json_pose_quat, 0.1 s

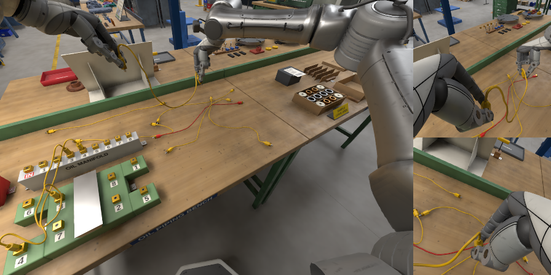R 746 -76 241, -21 15 -97, 95 27 -17, 1, tips 17 38 134, 17 62 136, 7 49 67, -11 47 60. L 594 144 377, -4 -52 -85, -100 8 0, 1, tips 16 -38 135, 17 -63 136, 7 -49 67, -11 -47 60. Base. Head -9 46. Camera 136 -11 538, 69 -11 -72, -15 -99 0
{"right": {"position": [0.746, -0.076, 0.241], "rotation": [0.131, -0.604, -0.786, 0.007], "gripper": 0.001, "thumb": [0.017, 0.038, 0.134], "index": [0.017, 0.062, 0.136], "middle": [0.007, 0.049, 0.067], "ring": [-0.011, 0.047, 0.060]}, "left": {"position": [0.594, 0.144, 0.377], "rotation": [0.198, 0.654, -0.706, 0.185], "gripper": 0.001, "thumb": [0.016, -0.038, 0.135], "index": [0.017, -0.063, 0.136], "middle": [0.007, -0.049, 0.067], "ring": [-0.011, -0.047, 0.060]}, "base": [0.000, 0.000, 0.000], "head": [-0.151, 0.801]}

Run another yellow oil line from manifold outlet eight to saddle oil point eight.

{"right": {"position": [0.748, -0.071, 0.244], "rotation": [0.138, -0.597, -0.790, -0.005], "gripper": 0.000, "thumb": [0.021, 0.063, 0.124], "index": [0.022, 0.036, 0.124]}, "left": {"position": [0.593, 0.146, 0.381], "rotation": [0.197, 0.653, -0.708, 0.183], "gripper": 0.000, "thumb": [0.024, -0.057, 0.128], "index": [0.020, -0.043, 0.129], "ring": [-0.011, -0.046, 0.060]}}
